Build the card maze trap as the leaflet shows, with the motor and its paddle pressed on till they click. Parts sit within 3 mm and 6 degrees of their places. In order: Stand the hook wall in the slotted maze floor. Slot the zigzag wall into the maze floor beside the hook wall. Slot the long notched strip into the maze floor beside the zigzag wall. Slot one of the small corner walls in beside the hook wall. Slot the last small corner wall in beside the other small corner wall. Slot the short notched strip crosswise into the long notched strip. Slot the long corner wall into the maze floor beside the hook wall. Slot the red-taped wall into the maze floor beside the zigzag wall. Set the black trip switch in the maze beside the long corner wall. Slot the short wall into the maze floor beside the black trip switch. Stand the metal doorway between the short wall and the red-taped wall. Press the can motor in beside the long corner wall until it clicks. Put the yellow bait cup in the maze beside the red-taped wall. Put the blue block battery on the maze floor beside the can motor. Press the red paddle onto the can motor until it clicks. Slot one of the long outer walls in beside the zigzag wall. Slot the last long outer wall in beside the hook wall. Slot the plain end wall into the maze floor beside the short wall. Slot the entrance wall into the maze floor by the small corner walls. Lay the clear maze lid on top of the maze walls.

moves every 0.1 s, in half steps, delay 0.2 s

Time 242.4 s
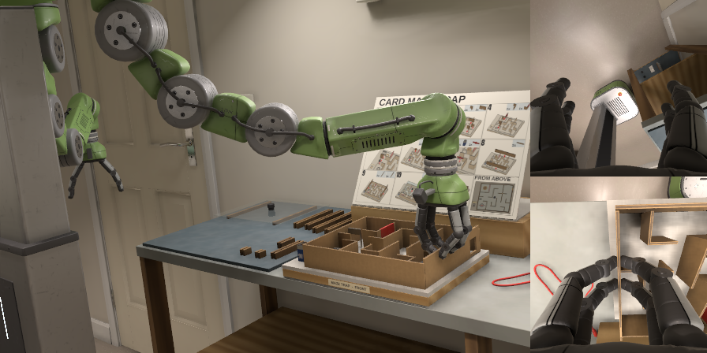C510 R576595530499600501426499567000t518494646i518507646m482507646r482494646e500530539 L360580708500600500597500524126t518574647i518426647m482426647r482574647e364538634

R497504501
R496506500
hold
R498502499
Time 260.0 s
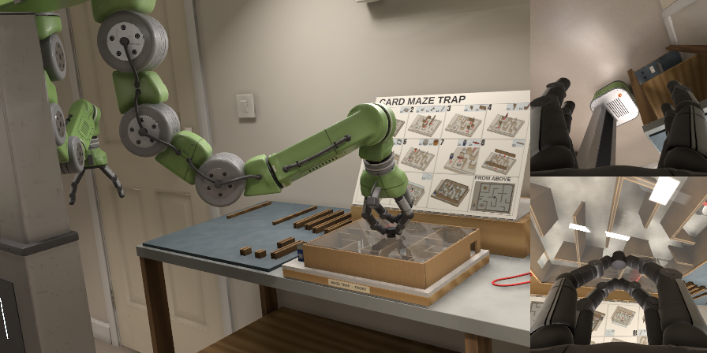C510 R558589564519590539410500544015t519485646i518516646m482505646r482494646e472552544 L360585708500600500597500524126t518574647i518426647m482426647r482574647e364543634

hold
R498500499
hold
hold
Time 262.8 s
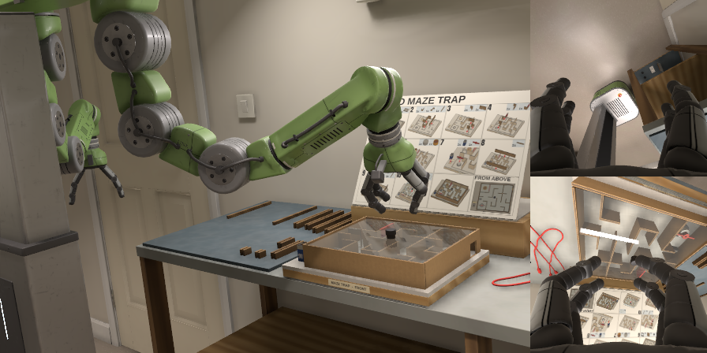C510 R558571533519590540410500544046t519469646i518531646m482530646r482470647e479542531 L360585708500600500597500524126t518574647i518426647m482426647r482574647e364543634

R496496451
R498498476
hold
hold
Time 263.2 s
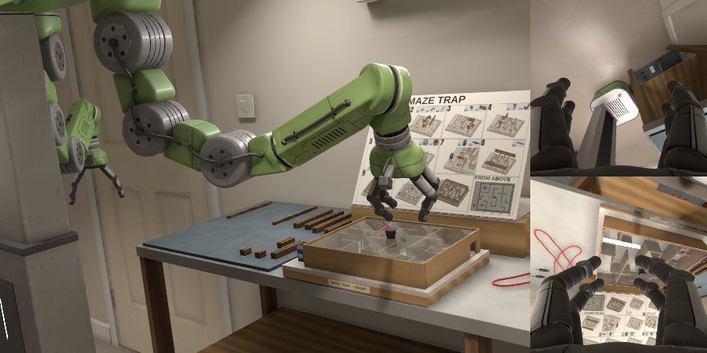C510 R558570520519590540410499544046t519469646i518531646m482530646r482470647e480539526 L360585708500600500597500524126t518574647i518426647m482426647r482574647e364543634

hold
hold
hold
hold
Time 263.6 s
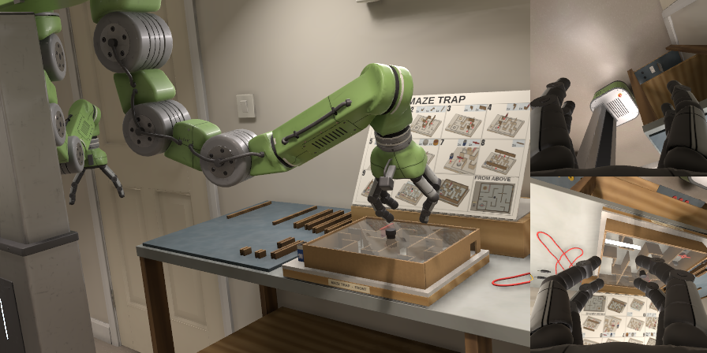C510 R558570519519590539410500544046t519469646i518531646m482530646r482470647e480539526 L360585708500600500597500524126t518574647i518426647m482426647r482574647e364543634

hold
hold
hold
hold
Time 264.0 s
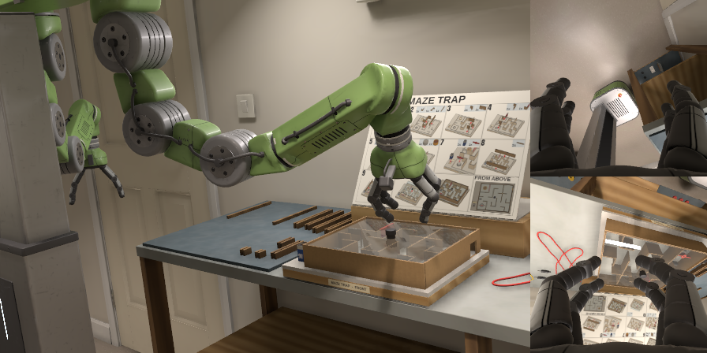C510 R558570519519590539410500544046t519469646i518531646m482530646r482470647e480539526 L360585708500600500597500524126t518574647i518426647m482426647r482574647e364543634

hold
hold
hold
hold
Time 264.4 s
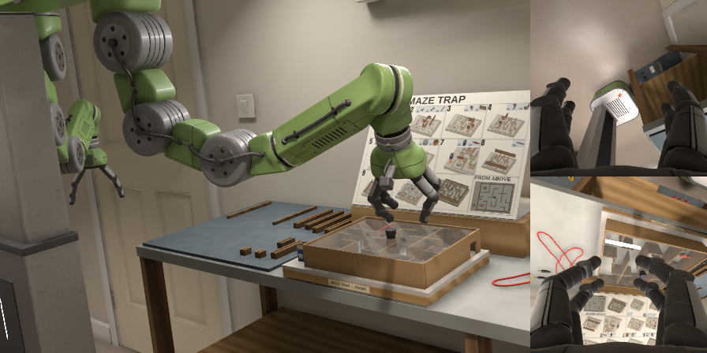C510 R558570519519590539410500544046t519469646i518531646m482530646r482470647e480539526 L360585708500600500597500524126t518574647i518426647m482426647r482574647e364543634

done
